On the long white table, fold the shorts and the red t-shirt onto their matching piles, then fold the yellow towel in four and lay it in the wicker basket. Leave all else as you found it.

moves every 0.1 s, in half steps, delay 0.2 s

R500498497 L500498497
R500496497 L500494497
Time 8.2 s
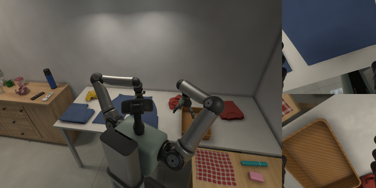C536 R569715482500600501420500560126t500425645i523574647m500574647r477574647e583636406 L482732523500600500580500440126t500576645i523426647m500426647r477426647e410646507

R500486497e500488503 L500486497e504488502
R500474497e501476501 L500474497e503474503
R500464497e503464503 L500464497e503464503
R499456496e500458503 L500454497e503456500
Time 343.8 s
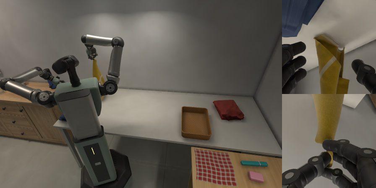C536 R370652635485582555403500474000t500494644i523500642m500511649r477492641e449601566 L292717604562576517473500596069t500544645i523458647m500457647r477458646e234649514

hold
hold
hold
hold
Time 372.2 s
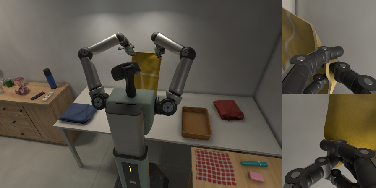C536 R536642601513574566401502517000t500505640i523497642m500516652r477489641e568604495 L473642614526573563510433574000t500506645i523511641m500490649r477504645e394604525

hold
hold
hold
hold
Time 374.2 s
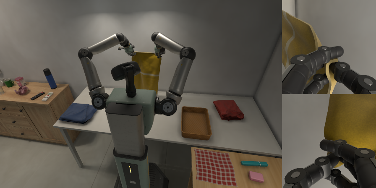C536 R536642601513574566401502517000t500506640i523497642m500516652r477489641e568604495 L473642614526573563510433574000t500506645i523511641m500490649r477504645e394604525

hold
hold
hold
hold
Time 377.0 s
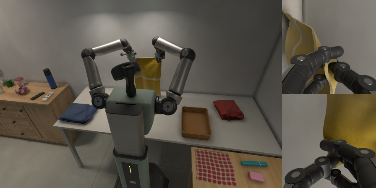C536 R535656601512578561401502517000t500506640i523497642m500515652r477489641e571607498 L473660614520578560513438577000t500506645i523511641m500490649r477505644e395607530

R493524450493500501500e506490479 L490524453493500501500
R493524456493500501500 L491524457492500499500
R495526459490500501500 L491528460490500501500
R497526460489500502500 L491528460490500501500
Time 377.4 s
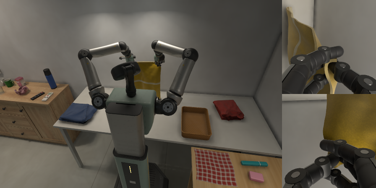C536 R533661591511581558401502517000t500506640i523497642m500515652r477489641e573605493 L471665603519581556514441580000t500506645i523511641m500490649r477505644e391608528

R495526459489500502500 L491528460490500501500e489502496
R495526459490500501500 L491526460490500501500
R495526459490500501500 L491526460490500501500
R494528460490502501500 L491528460489502502500
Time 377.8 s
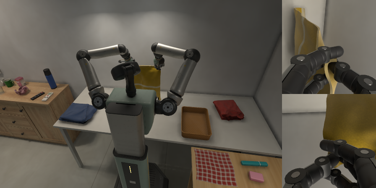C536 R532667583510585552401502516000t500506640i523497642m500515652r477489641e575606492 L470671596518584551514447583000t500506645i523511641m500490649r477505644e388608527

R494528460490502501500 L492528461489502502500
R495528461489500502500 L494528463490500501500
R495530461490500504500e509504498 L492530461491500502500
R495530461491500502500e507502496 L492530461491500502500
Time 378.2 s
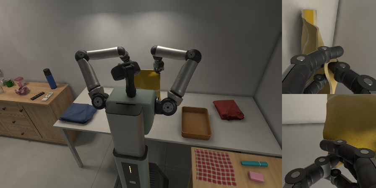C536 R530673575510588547401502517000t500506640i523497642m500515652r477489641e577607491 L468677588517588545516453587000t500506645i523511641m500490649r477505644e386609528

R495528461490500501500e502498493 L492528461490500501500
R495528461490500501500e498494489 L491530463490500501500
R494530460489500502500e501496492 L491532463489500502500
R495530461489500502500 L492530464489500502500
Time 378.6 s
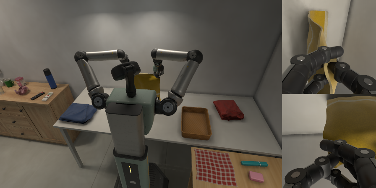C536 R529680568508591541401501517000t500506640i523497642m500515652r477489641e578606489 L467683580516591539516458589000t500506645i523511641m500490649r477505644e384611528

R495530464489498502500 L492530464490500501500
R495532464489500502500 L492532464490500501500
R495532464490500501500 L492532464489500502500
R495532461490500501500 L492534464489500502500e497506505
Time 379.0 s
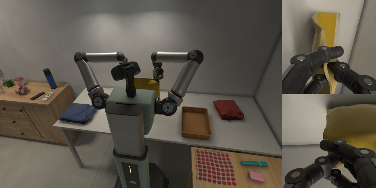C536 R527686560507594534401501516000t500506640i523497642m500515652r477489641e579607489 L465690573515593533517465592000t500506645i523511641m500490649r477505644e383612529

R495532461489500502500 L492534464490502501500
R497532463489500502500 L494532463490500501500
R495532464489500502500 L492534464489500502500
R495532464490500501500 L494532466489500502500
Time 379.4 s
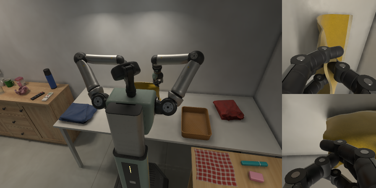C536 R526693553505596527401501517000t500506640i523497642m500515652r477489641e581609491 L464697566514596526518472594000t500506645i523511641m500490649r477505644e382614530

R495534464490498501500e505508509 L494534466490500501500
R496534466489498502500e505508509 L492534467490500501500
R495532467489500502500 L493532468490500501500
R496530469491500502500 L495530470490500501500
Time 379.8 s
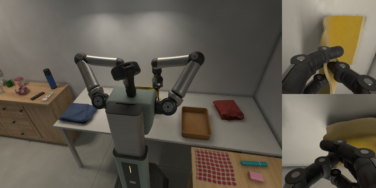C536 R524701546504598521401501516000t500506640i523497642m500515652r477489641e582611492 L462705559512597519518479596000t500506644i523511641m500490649r477505644e382616532

R497524476493500501500 L494524476493500501500
R500518482494500500500 L497518481493500501500
R499508487 L497510487
hold
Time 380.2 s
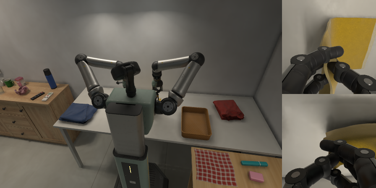C536 R523706541503599515401501516000t500506640i523497642m500515652r477489641e583613495 L461710554511598514518484597000t500506644i523511641m500490649r477505644e382618535

hold
hold
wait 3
R504506504 L501504504500500500500
R505512514497498500500 L502510514501498501500
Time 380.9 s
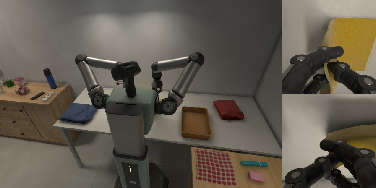C536 R523707541503599514401501516000t500506640i523497642m500515652r477489641e583613495 L461711553511599512519486597000t500506644i523511641m500490649r477505644e381619535

R507518526 L503516524501496501500
R508522536497498500500 L505520533503496503500e522504516
R508524539 L505524536503496503500e523504517
R509526537500498500500 L504522534501496501500
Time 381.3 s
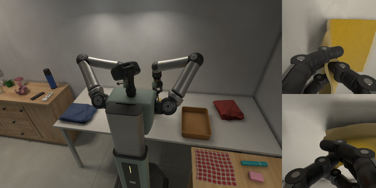C536 R524710545503599513401501516000t500506640i523497642m500515652r477489641e582616499 L462714557510599513517485597000t500506644i523511641m500490649r477505644e385619537

R508524536 L504522534
R508526536e487512525 L505524533501500499500
R508526536501500499500 L505526536
R508526536 L503526537503498500500
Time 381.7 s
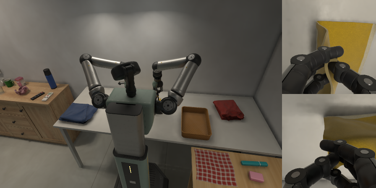C536 R525715555502599513401500515000t500506640i523497642m500515652r477489641e580619504 L463719566508599515516484598000t500506644i523511641m500490649r477505644e389622541

R508526536 L503524537
R509528537 L505526536501500499500
R509528537501498499500 L505526536501500499500
R508528536 L505526536
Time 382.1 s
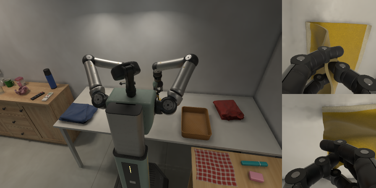C536 R527721563503599513401501515000t500506640i523497642m500515652r477489641e578622510 L464724574508598516516483597000t500506644i523511641m500490649r477505644e392625545

R509528535501500499500 L504528534501498499500e517516517
R509530535503500500500 L504528534
R508530533 L505528533503500497500
R508532533501500499500 L505530533
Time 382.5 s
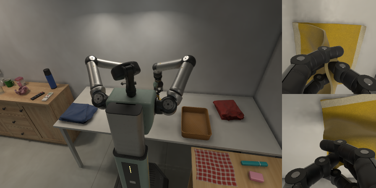C536 R528727572503599514401501515000t500506640i523497642m500515652r477489641e576627515 L466730583508598517515482597000t500506644i523511641m500490649r477505644e395629549

R507532532e481520524 L502530533503500500500
R507532532501500499500e483520523 L502530533
R508532530 L504532531
R508534530e494536524 L504534531501498499500
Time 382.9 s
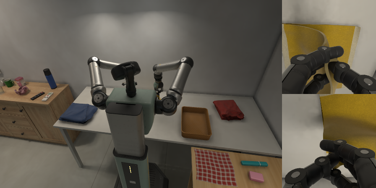C536 R529734580503599515401501515000t500506640i523497642m500515652r477489641e572631520 L467737591509598518516480597000t500506644i523511641m500490649r477505644e399633552

R508536530503500500500e498546525 L504534531
R508536530e496544525 L504534531503500497500e510536518
R508536527501500499500 L502534530e504546520
R507536529 L501534528501498499500
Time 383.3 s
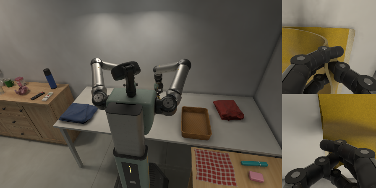C536 R530742588503599517401501515000t500506640i523497642m500515652r477489641e571639525 L468744598509598519515480597000t500506644i523511641m500490649r477505644e402639556

R507536529 L501536531503498500500
R507538529501498499500e489542521 L502536530
R508538527e493548519 L504536529501500499500
R508538525503500500500e490546519 L503534527
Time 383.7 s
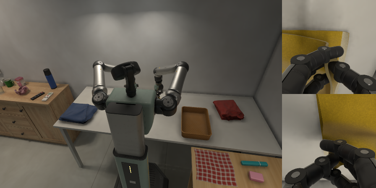C536 R531750595504598517401501515000t500506640i523497642m500515652r477489641e568646529 L469752605509597521515478596000t500506644i523511641m500490649r477505644e405646559

R507536523 L501534526501498499500
R506532522501500499500 L501532523504498499500e511540512
R506526516 L500526516e504538510
R505520509501500499500 L498518510e501532507
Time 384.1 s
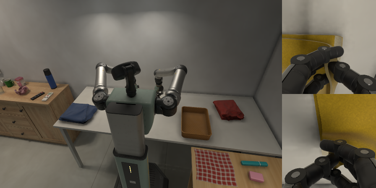C536 R532758601503598518401501515000t500506640i523497642m500515652r477489641e566653532 L470759612509597522515477596000t500506644i523511641m500490649r477505644e408652561

R504510504 L497508505
L497502500
R504500496
hold
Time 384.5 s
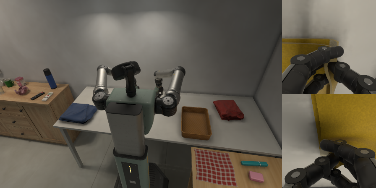C536 R532761604504598519401501515000t500506640i523497642m500515652r477489641e565655533 L471762614509597523515476596000t500506644i523511641m500490649r477505644e408656562

R503498495
R502490487 L496492490
R503478479 L494480478
R499464466497500500500 L494464466497500500500
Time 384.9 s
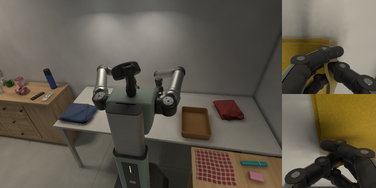C536 R532761603504598519401501515000t500506640i523497642m500515652r477489641e566655533 L471762614509597523515476596000t500506644i523511641m500490649r477505644e407655562

R497454457 L493454458
R497450454497500500500 L492454454496500501500
R497450454496500501500 L492454454
R497452452 L492454454494498500500
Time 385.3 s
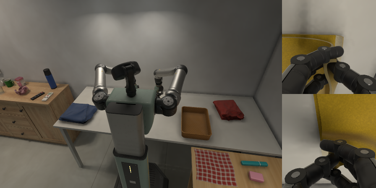C536 R531753597504598519401501514000t500506640i523497642m500515652r477489641e570648529 L469754607509597522516477596000t500506644i523511641m500490649r477505644e403649560

R496454450496500498500 L490456453
R495452451e510466481 L492456451497500500500e481470485
R495452451497500500500e511464477 L490456450
R496454450 L490456450497500500500
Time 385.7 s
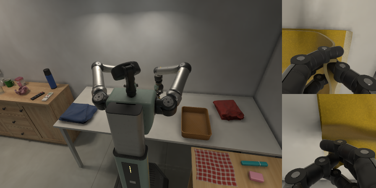C536 R530743587503598517401501514000t500506640i523497642m500515652r477489641e574641524 L468745598509598520515479597000t500506644i523511641m500489649r477505644e398643556

R496454447497500500500 L492456451
R496454447 L493458450496498501500
R495456449496500501500 L492458448
R495458449 L492460448497500500500
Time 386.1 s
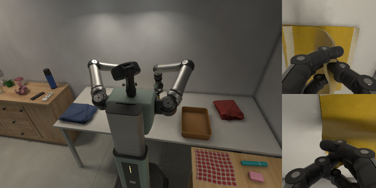C536 R528733577503599516401501514000t500506640i523497642m500515652r477489641e578634518 L466735588509598519516480597000t500506644i523511641m500489649r477505644e393637553

R495458446496500498500 L491462447497500500500
R494460444496500498500 L489466445496500501500e485478484
R494464444 L489468445e488478484
R494464442496500501500 L492468446496500501500e485482484
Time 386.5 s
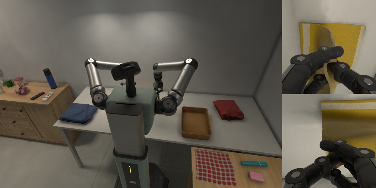C536 R527724566503599515401501514000t500506640i523497642m500515652r477489641e581629513 L465727577509598517515482597000t500506644i523511641m500489649r477505644e389632549

R494466442e507476472 L492472443494500500500e485484484
R492468440494500500500e499460466 L491474441494500500500
R494468439e498460464 L489474443494500500500
R494472442e505474469 L489476445
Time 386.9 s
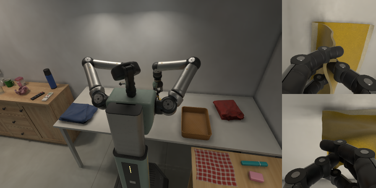C536 R525716555502599513401500514000t500506640i523497642m500515652r477489641e583623506 L463720566508599515516484597000t500506644i523511641m500489649r477505644e386628545

R495476446496500501500e507484475 L492480448496498501500
R496480456 L494486457
R496486466 L496490469496500501500
R498492480 L497494481
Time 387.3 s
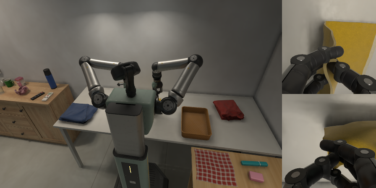C536 R523711543502599511401500515000t500506640i523497642m500515652r477489641e584618500 L461716555508599513515486598000t500506644i523511641m500489649r477505644e384625542

hold
hold
hold
hold
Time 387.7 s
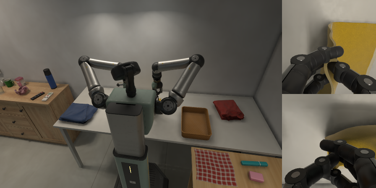C536 R523709540502599511401500515000t500506640i523497642m500515652r477489641e585618499 L461715553507599511516488598000t500506644i523511641m500489649r477505644e384625541

R502500493 L499500496
hold
R502500496
hold
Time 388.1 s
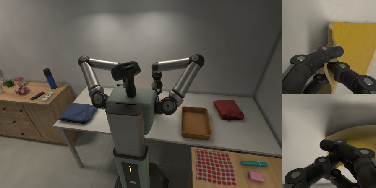C536 R523709540502599511401500515000t500506640i523497642m500515652r477489641e585618499 L461715553507599511516488598000t500506644i523511641m500489649r477505644e384625541

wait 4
R504506504 L501506504501500499500
R506514516 L502512514
R507524529501500499500 L504520526501500499500
R509530537503500497500 L505526536504498499500
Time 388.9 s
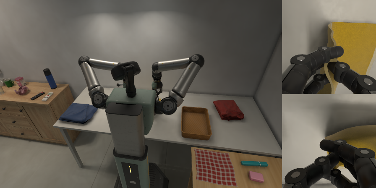C536 R523710541502599511401500515000t500506640i523497642m500515652r477489641e585619500 L461716554508599512516487598000t500506644i523511641m500489649r477505644e384626542

R509534540 L505528539
R509534540501498499500 L506530537503500500500
R510534539503498500500 L506530537
R510534539503500500500e491518524 L506530537503500497500
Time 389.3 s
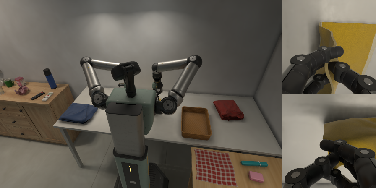C536 R524717550503599512401501515000t500506640i523497642m500515652r477489641e583623506 L462721562508599514515485598000t500506644i523511641m500489649r477505644e387629546

R509532540 L505532539
R508532539501500499500 L503532540
R509534540 L505532541503498500500e516516515
R510536542501500499500 L506532540
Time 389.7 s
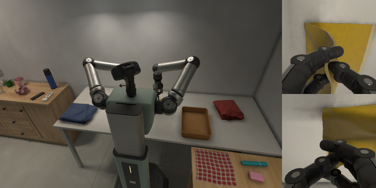C536 R526724560503599513401501515000t500506640i523497642m500515652r477489641e581627511 L464728571508598515516483597000t500506644i523511641m500489649r477505644e389634550

R510534539 L508532539
R509534537503498500500 L505532539501500499500
R508536539 L503534540503500497500
R509536537501500499500 L505534539
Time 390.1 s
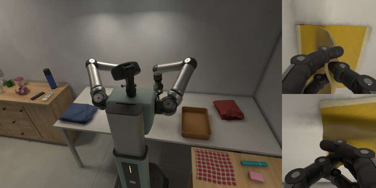C536 R528732570503599514401501515000t500506640i523497642m500515652r477489641e579632517 L466735580508598517515482597000t500506644i523511641m500489649r477505644e393638553

R510536539e480522526 L505536539
R510538539501500499500 L505536539
R509538537 L505534539503498500500
R508538536 L505534539
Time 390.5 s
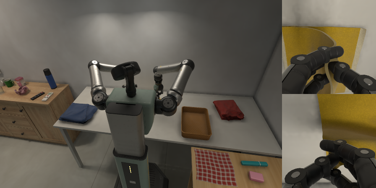C536 R529740579503599515401501515000t500506640i523497642m500516652r477489641e575637522 L467743589509598518516481597000t500506644i523511641m500489649r477505644e396643556

R509538537 L505536539501500499500
R509538537 L503538537e522524513
R509538537503500500500 L503538537
R511538536 L506534537
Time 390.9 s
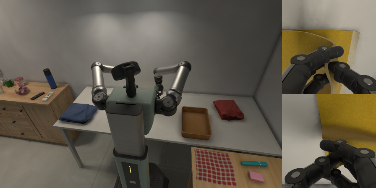C536 R531748588503599515401501515000t500506640i523497642m500516652r477489641e571644527 L469750598509598518516480597000t500506644i523511641m500489649r477505644e401648559

R511540536501498499500 L505536536501498499500
R508540536 L503534537
R508536533e483548520 L504534534501500499500
R508532530 L502530530
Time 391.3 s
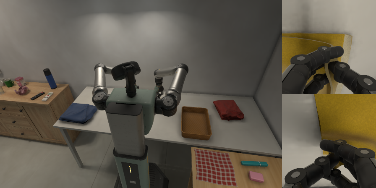C536 R532757597503599516401501514000t500506640i523497642m500516652r477489641e567651531 L470758607509598519515480597000t500506644i523511641m500489649r477504644e406653561

R509528522 L501524523
R508520515 L500516516
R505510506 L500508506
hold
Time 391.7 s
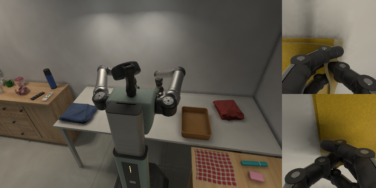C536 R533763603503599516401501514000t500506640i523497642m500516652r477489641e564657534 L471764613509598519516480597000t500506644i523511641m500489649r477505644e409657563

hold
hold
L498500494
R503500495 L496500490
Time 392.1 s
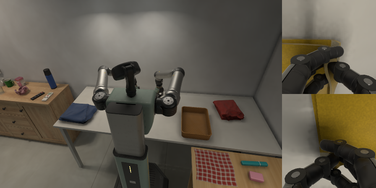C536 R533764604503599517401501514000t500506640i523497642m500516652r477489641e564658534 L471765614509598519516479597000t500506644i523511641m500489649r477505644e410658563

R502500490 L494498484
R502498490 L494498481
R502498490 L493498480
R502500490 L493498483
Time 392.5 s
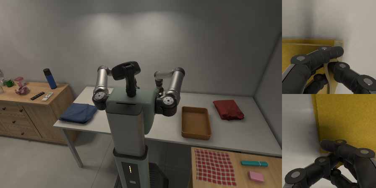C536 R533764603503599517401501514000t500506640i523497642m500516652r477489641e565658534 L471764612509598519516479597000t500506644i523511641m500489649r477505644e408657562

R503500492 L495500486
L498500489
R503500495 L498500491
hold
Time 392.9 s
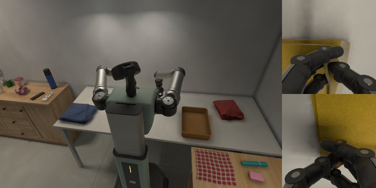C536 R533764602503599517401501514000t500506640i523497642m500516652r477489641e565657533 L470764609509598520516479597000t500506644i523511641m500489649r477505644e406657562

hold
hold
R504500499 L498498507
R505500503 L502498517
R505500506 L503498521
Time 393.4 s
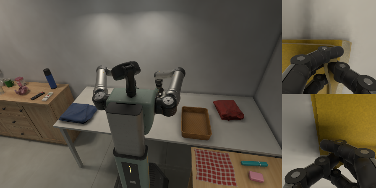C536 R533764602503599517401501514000t500506640i523497642m500516652r477489641e565657534 L470764609509598519516479597000t500506644i523511641m500489649r477505644e407657562

R505502506 L503498521
R504502502
L499500501
R504498496
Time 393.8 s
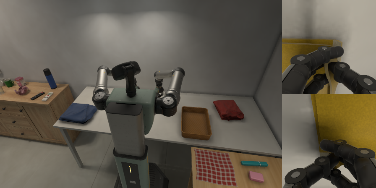C536 R533764604503599517401501514000t500506640i523497642m500516652r477489641e564658534 L471764614509598519516480597000t500506644i523511641m500489649r477505644e409658563

hold
hold
R503502497t500508494i500502501m500474489r500503501 L499500499t500482489i500498500m500519491r500505497
R504502499t500492501i500513504m500488493r500516505 L499500501t500497496i500485504m500505495r500491501
